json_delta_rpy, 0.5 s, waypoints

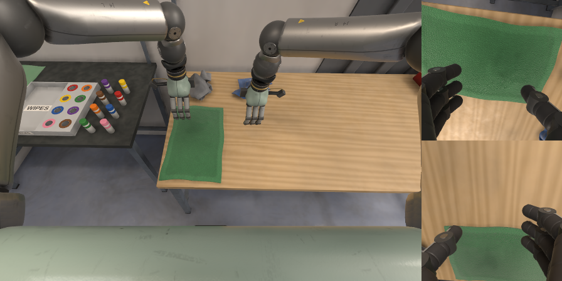R 600 -160 970, 10 0 -99, -99 -2 -10, 77, tips 0 -48 145, 23 46 146, 0 46 147, -23 46 147. L 598 107 1001, -1 -1 -100, 100 1 -1, 75, tips 0 47 145, 23 -46 147, 0 -46 147, -23 -46 146. Base. Head 0 57. Camera 126 0 1498, 54 0 -84, 0 -100 0

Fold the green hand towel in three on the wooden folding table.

{"right": {"position": {"x": -0.3, "y": 0.3, "z": 0.1}, "rotation": {"roll": 0.1, "pitch": 0.0, "yaw": 0.0}, "thumb": {"thumb_x": 0.0, "thumb_y": -0.4, "thumb_z": 0.0}, "index": {"index_x": 0.0, "index_y": 0.1, "index_z": -0.1}, "middle": {"middle_x": 0.0, "middle_y": -0.1, "middle_z": 0.1}}, "left": {"position": {"x": -0.4, "y": 0.3, "z": 0.1}, "thumb": {"thumb_x": 0.0, "thumb_y": 0.4, "thumb_z": 0.0}, "index": {"index_x": 0.0, "index_y": -0.3, "index_z": 0.0}, "middle": {"middle_x": 0.0, "middle_y": -0.3, "middle_z": 0.0}, "ring": {"ring_x": 0.0, "ring_y": -0.3, "ring_z": 0.0}}, "base": {"forward": -8.7, "left": 49.7, "turn_left": 0.1}}
